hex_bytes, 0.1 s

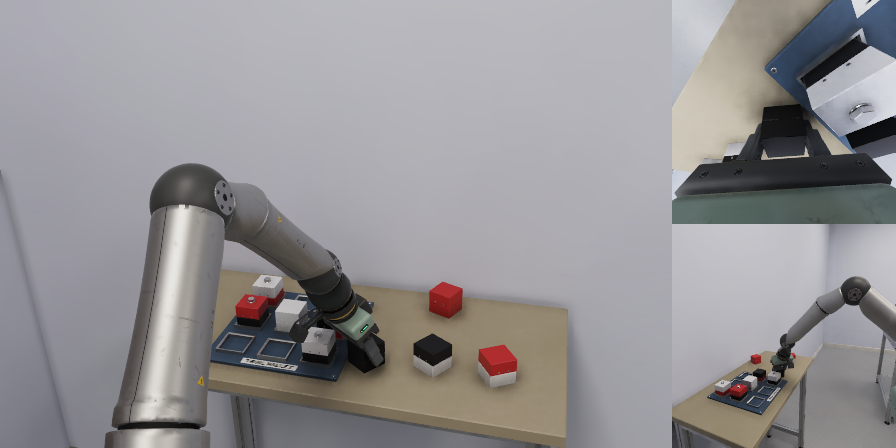R 25 749 1084, 35 90 25, -59 0 81, 50. Base. Camera 775, -2 41 91, 100 4 0

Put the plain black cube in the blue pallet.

7D480B795800800800A82800800800
